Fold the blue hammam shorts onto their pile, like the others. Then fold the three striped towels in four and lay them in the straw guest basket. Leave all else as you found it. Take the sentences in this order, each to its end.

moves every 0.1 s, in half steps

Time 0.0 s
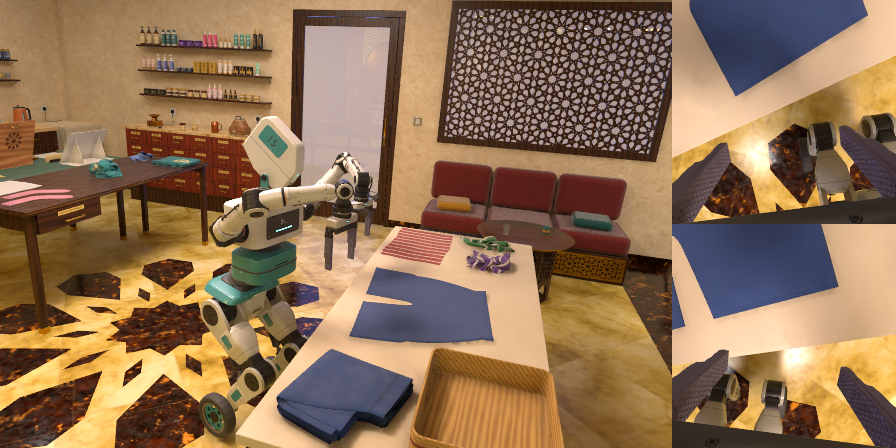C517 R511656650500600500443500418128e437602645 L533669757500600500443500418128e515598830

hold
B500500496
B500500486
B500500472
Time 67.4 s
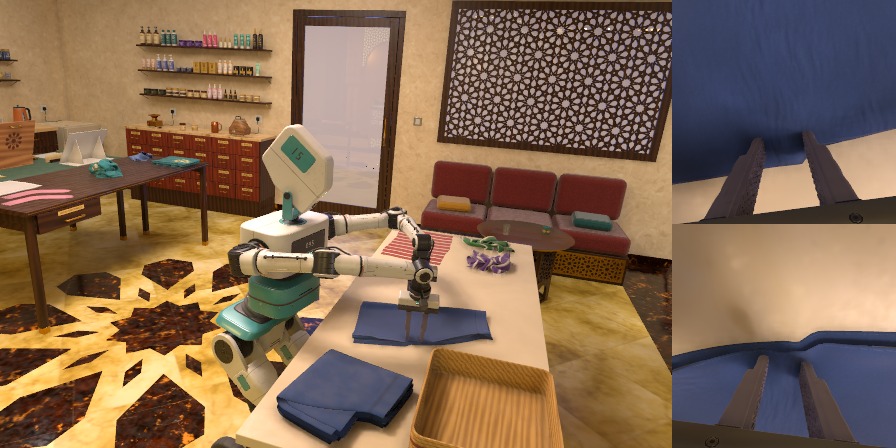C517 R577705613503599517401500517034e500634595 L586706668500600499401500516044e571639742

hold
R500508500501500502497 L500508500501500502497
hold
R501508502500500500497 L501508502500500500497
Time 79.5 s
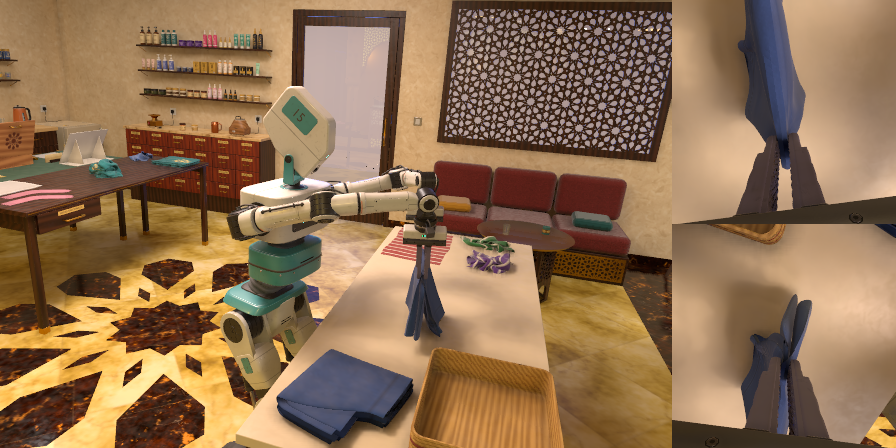C517 R576645607509598516401506516009e497589595 L585645662505600499401506516012e570594736

R497440458499502491500 L496440459498500490500
R496446459498502490500 L497444461499500488500
R496450459498500490500 L498450460499500488500e490464461
R496456459498500490500 L496456459499500488500
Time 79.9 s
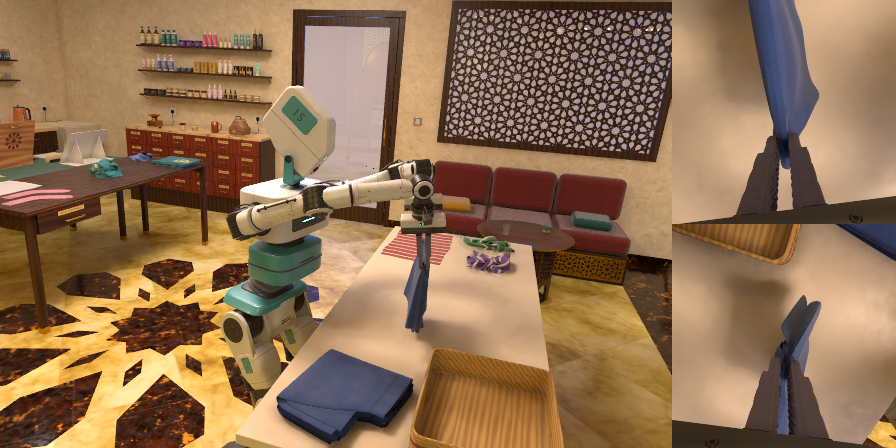C517 R575633598516598515402514516009e491583590 L585633653514599498402514516012e568587727

R496464459498500490500 L496464459498500490500
R496468459498500490500 L497468461498502490500
R497472458499500491504 L498472460498500490500
R497476458499500491500 L497476461499500488500
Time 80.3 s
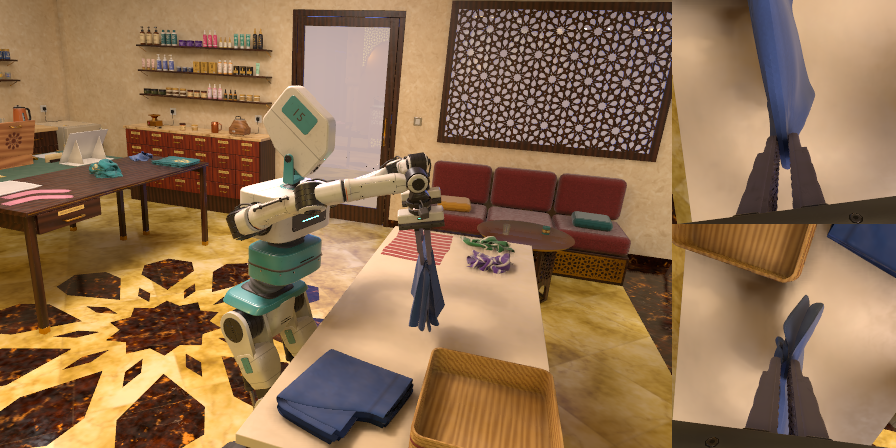C517 R575627590523596514403520516009e486580585 L584628645520598497403520516012e565582719

R497480458498502490500 L497482461499500488500
R496486459498502490500 L497484461498500490500
R496490459498500490500 L497488461498500490500
R497492461498500490500 L498492462498500490500
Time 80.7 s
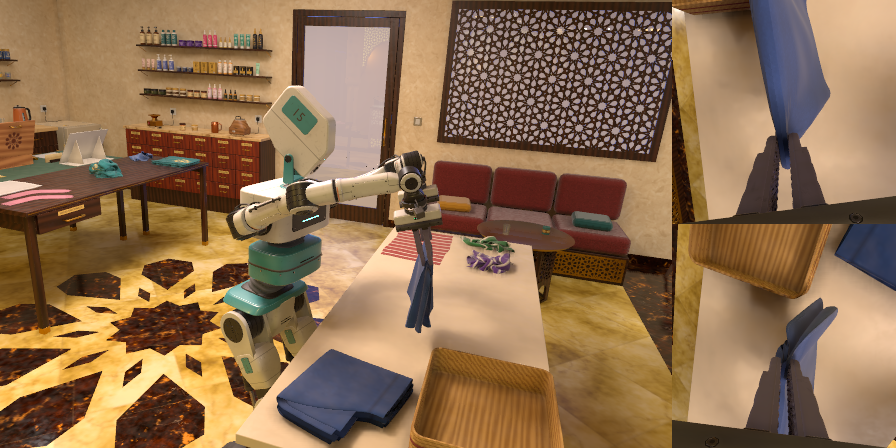C517 R574624580531594512406529516009e481579579 L583624635529596495406529516012e563580711

R497494465499500491500 L497496465499500491500
R496496471498500494500 L498498472499500491500
R498498480498500494500 L499498481e491490487
R498500487 L499498488499502496500
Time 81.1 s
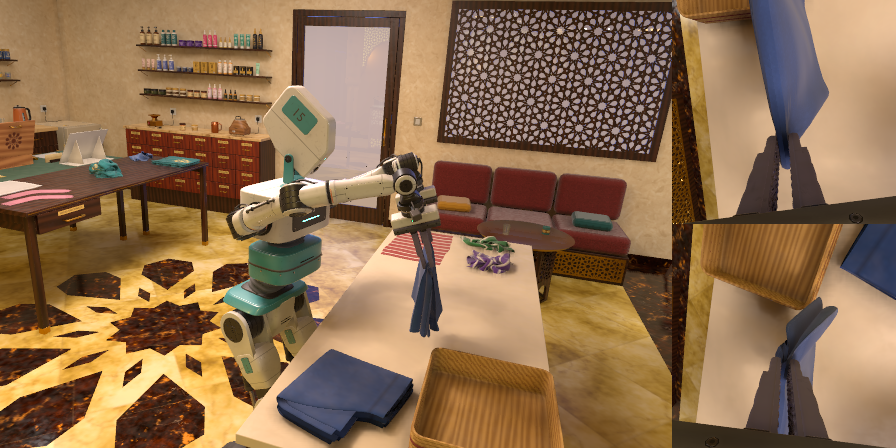C517 R573623575535593512407533516009e477579575 L582624630533594494407534516012e561578706

hold
hold
hold
hold
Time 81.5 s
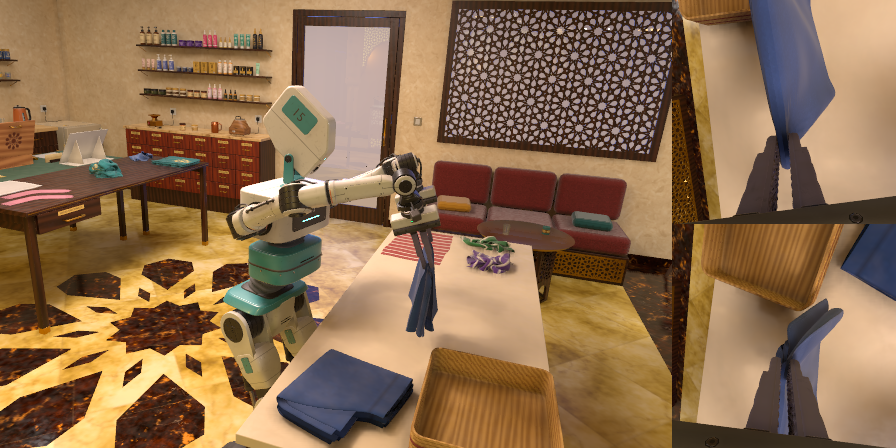C517 R573623574536593511407534516009e476579575 L582624629534594494408535516012e560578706

hold
hold
hold
hold
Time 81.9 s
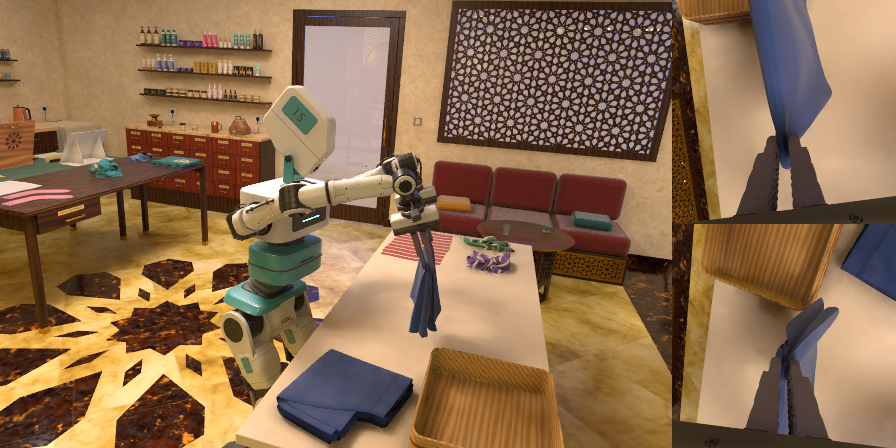C517 R573623574536593511407534516009e476579575 L582624629534594494408535516012e560578706

hold
hold
hold
hold
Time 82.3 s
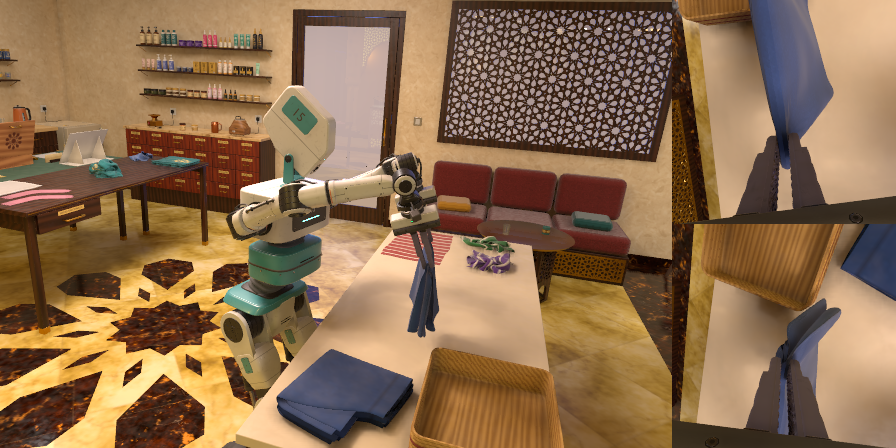C517 R573623574536593511407534516009e476579575 L582624629534594494408535516012e560578706

hold
hold
hold
hold
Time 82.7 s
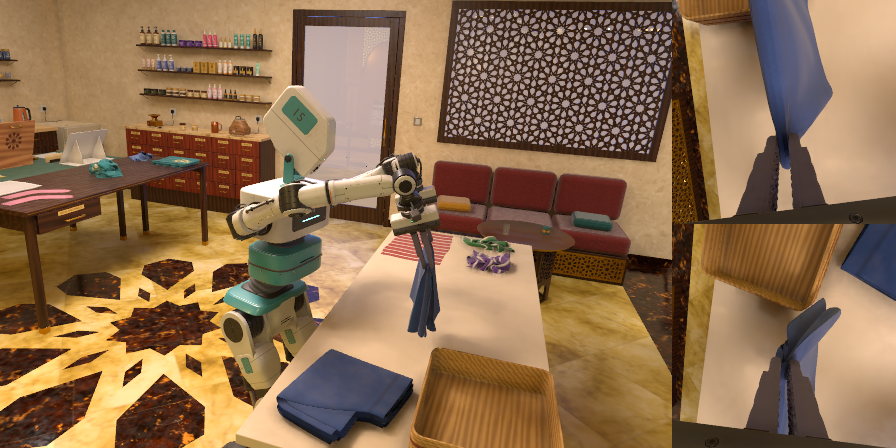C517 R573623574536593511407534516009e476579575 L582624629534594494408535516012e560578706

hold
hold
hold
hold
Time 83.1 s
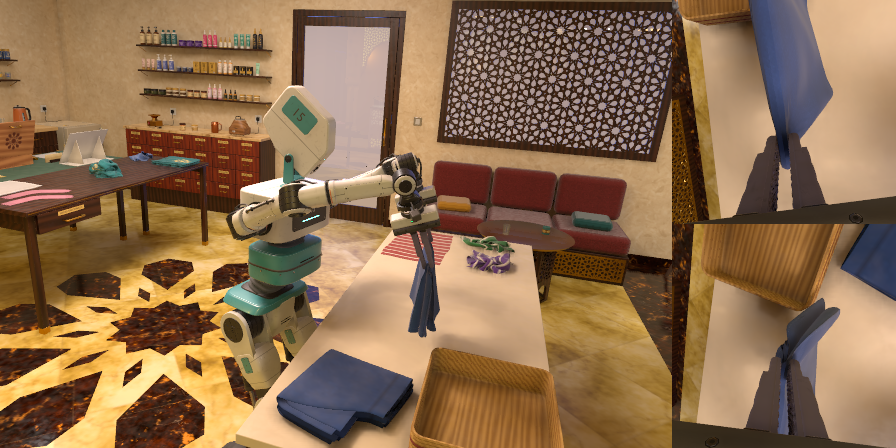C517 R573623574536593511407534516009e476579575 L582624629534594494408535516012e560578706

hold
hold
hold
hold
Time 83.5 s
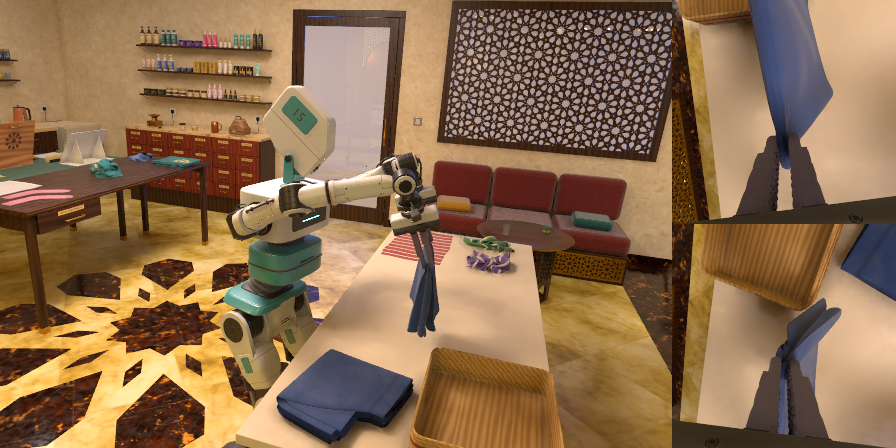C517 R573623574536593511407534516009e476579575 L582624629534594494408535516012e560578706

hold
hold
hold
B497500500
